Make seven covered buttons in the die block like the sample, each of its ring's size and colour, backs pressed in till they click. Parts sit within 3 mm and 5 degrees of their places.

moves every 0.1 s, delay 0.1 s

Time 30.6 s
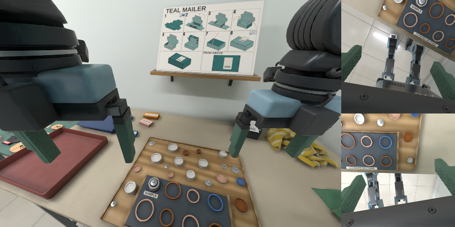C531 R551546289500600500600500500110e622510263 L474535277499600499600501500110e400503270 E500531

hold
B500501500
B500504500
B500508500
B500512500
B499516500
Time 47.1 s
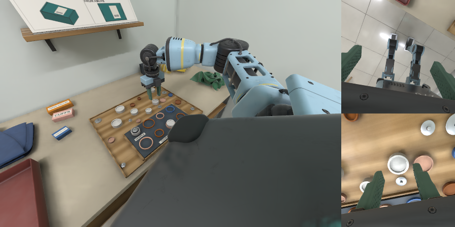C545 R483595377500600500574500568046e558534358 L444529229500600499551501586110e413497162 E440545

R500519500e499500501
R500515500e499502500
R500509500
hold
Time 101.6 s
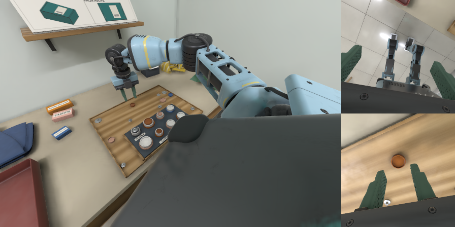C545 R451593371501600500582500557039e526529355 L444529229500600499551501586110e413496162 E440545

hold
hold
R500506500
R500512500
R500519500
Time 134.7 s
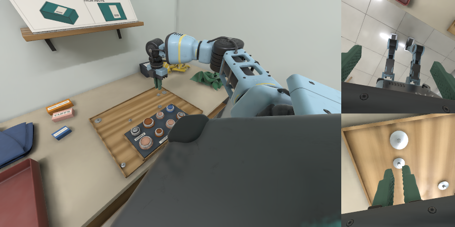C545 R486593397500600500576500435015e554533358 L444529229500600499551501586110e413496162 E440545

R500519500
R500521500
R500517500
R500511500
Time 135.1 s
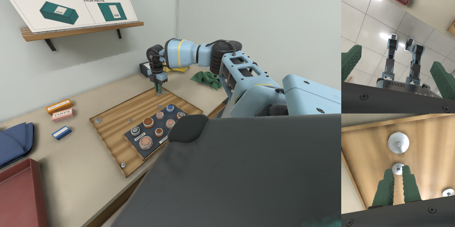C545 R486600396500600500576500435015e553535359 L444529229500600499551501586110e413496162 E440545

hold
R500501500
R500500500500500500485
hold
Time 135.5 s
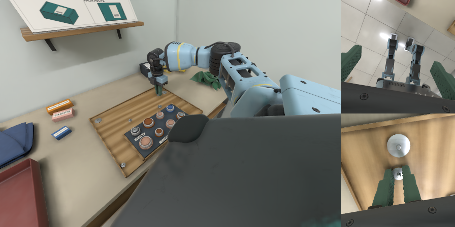C545 R486603396500600500576500435015e553536359 L444529229500600499551501586110e413496162 E440545

hold
hold
R500499500
R500493500
R500485499
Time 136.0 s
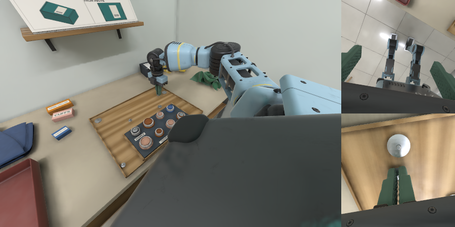C545 R486603396500600500576500435005e553536359 L444529229500600499551501586110e413496162 E440545

R503472494
R508464486
R515473471
R522487458
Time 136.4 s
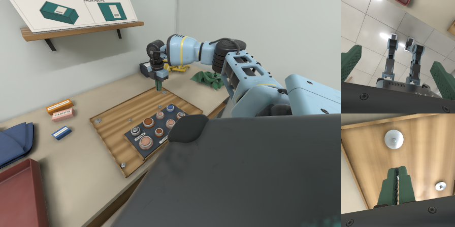C545 R488592394500600501576501435005e557533358 L444529229500600499551501586110e414496162 E440545

R525496453
R524500452
R523503454
R520504459
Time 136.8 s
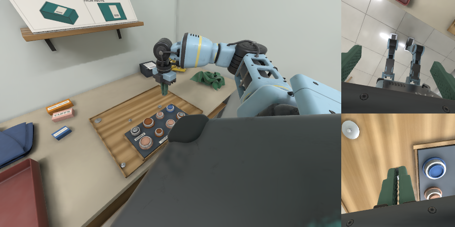C545 R498589374500600501576501435005e573535355 L444529229500600499551501586110e413497162 E440545

R514507470
R508508483
R503506493
hold
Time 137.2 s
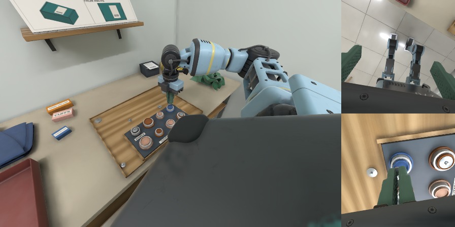C545 R504591361500600500576501435005e581538352 L444529229500600499551501586110e413497162 E440545

hold
R500500500
hold
R501504500
R501507500
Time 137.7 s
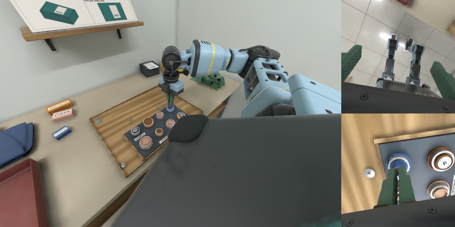C545 R504591360500600500576500435005e581538352 L444529229500600499551501586110e413496162 E440545

R500508500
R500507500
R500506500
R500504500
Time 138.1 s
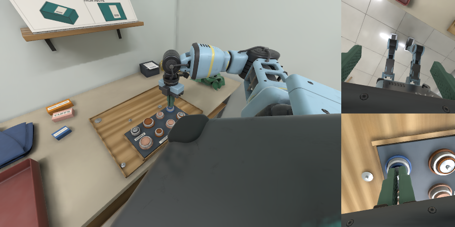C545 R505595360500600500576500435005e582538352 L444529229500600499551501586110e413496162 E440545

R500506500
R500509501
R500513501
R500516501
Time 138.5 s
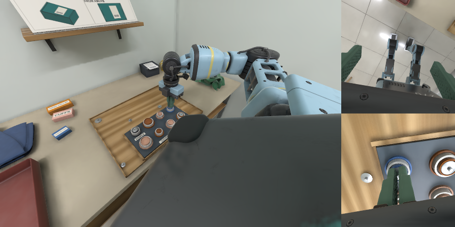C545 R504596361499600500576501435005e581539353 L444529229500600499551500586110e413497162 E440545

R500517501
R500516501
R501511501
R501506500
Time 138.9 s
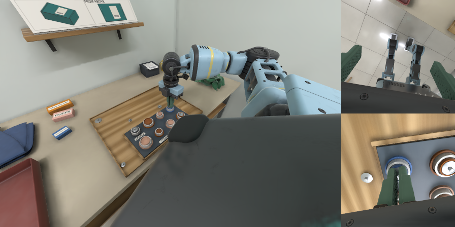C545 R504596361499600500576501435005e581539353 L444529229500600499551500586110e413497162 E440545

R501500500
R501495500
R500493500
R500493500
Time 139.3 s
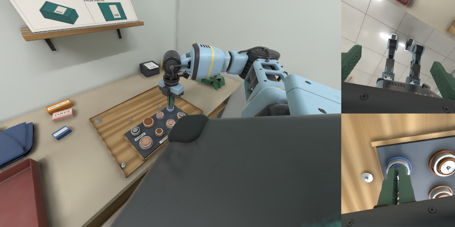C545 R505595360500600500576500435005e582538352 L444529229500600499551501586110e413496162 E440545

hold
hold
hold
R500503500
R499506500
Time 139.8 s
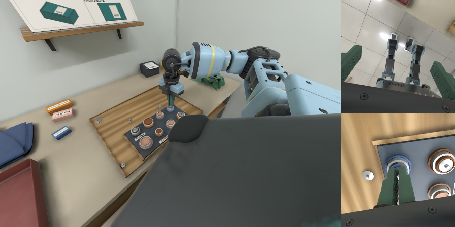C545 R505593360500600500576500435005e582538352 L444529229500600499551501586110e413496162 E440545

R499506500
R500505500
hold
R500501500500500500510
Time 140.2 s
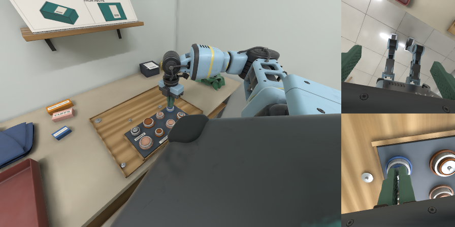C545 R504596360500600500576500435005e582538352 L444529229500600499551501586110e413496162 E440545

hold
hold
hold
R501499500
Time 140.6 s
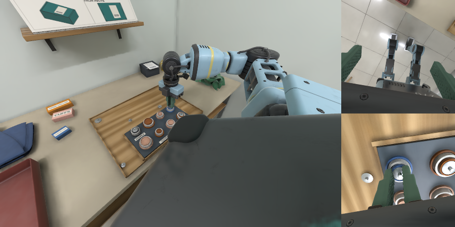C545 R504596360500600500576500435015e582538352 L444529229500600499551501586110e413496162 E440545

R501494500
R499488503
R496484516
R493484531
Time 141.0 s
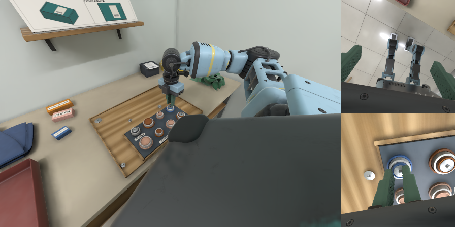C545 R504592362500600500576500435015e582538352 L444529229500600499551501586110e413496162 E440545

R490490543e482491506 Le500500500
R488496550
R488498553
R489501551
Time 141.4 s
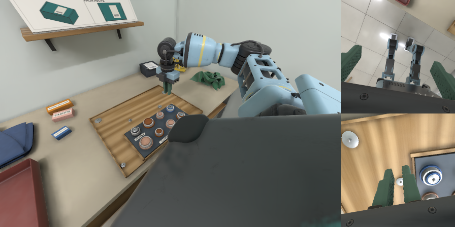C545 R500588381500600500576500435015e574535355 L444529229500600499551501586110e413496162 E440545

R489504548
R490507543
R493510528
R496511514
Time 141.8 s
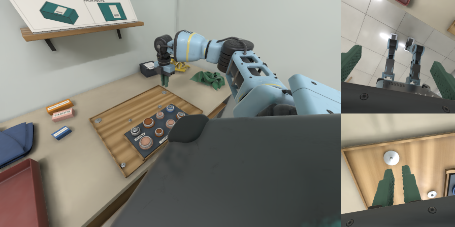C545 R496590401500600499576500435015e561533358 L444529229500600499551501586110e414496162 E440545

R499508505
hold
hold
hold
R500506500
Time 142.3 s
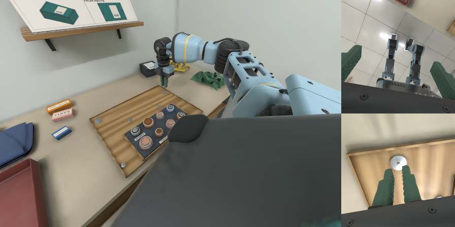C545 R495593403500600500576500435015e558534358 L444529229500600499551501586110e413496162 E440545

R500513500
R500519500
R500521500
R500517500
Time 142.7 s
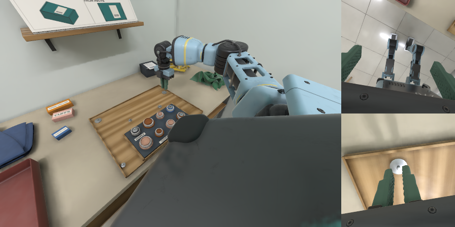C545 R495598403500600500576500435015e558535358 L444529229500600499551501586110e413496162 E440545

R499510500
R499504500
R500501500
hold
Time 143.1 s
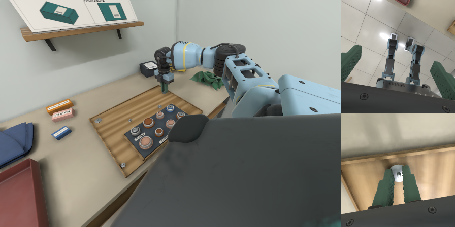C545 R495603403500600500576500435015e557537358 L444529229500600499551501586110e413496162 E440545

R500500500500500500485
hold
R500500500
hold
R500497500
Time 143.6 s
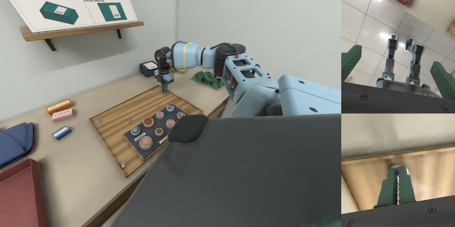C545 R495603403500600500576500435005e557537358 L444529229500600499551501586110e413496162 E440545

R500491500
R500481498e503491500
R499469493
R496468481
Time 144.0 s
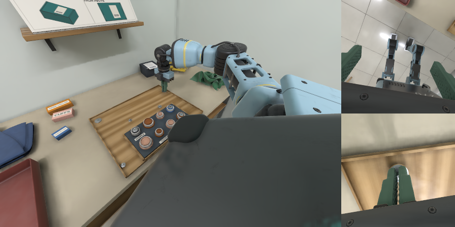C545 R495599403500600500576500435005e558535358 L444529229500600499551501586110e413496162 E440545

R493478466
R490489457
R489496453
R489500451
